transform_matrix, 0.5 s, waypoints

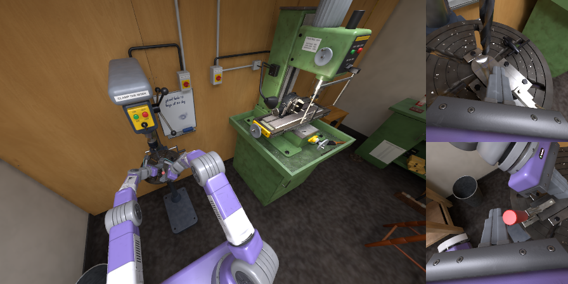R 588 15 1066, 25 65 -71, 93 -37 -1, 0. L 743 5 1010, 53 -62 -58, -76 -64 -1, 0. Camera 40 -39 1814, 64 -33 -69, -46 -89 0
right matrix: 0.273 0.929 0.252 0.588 0.659 -0.371 0.655 0.015 0.701 -0.013 -0.713 1.066; gripper: 0.000
left matrix: 0.370 -0.764 0.528 0.743 -0.448 -0.645 -0.620 0.005 0.814 -0.007 -0.581 1.010; gripper: 0.000

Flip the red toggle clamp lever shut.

right matrix: 0.271 0.926 0.261 0.605 0.652 -0.377 0.658 0.016 0.708 -0.008 -0.707 1.072; gripper: 0.001
left matrix: 0.390 -0.760 0.519 0.741 -0.451 -0.650 -0.611 0.006 0.802 0.004 -0.597 0.997
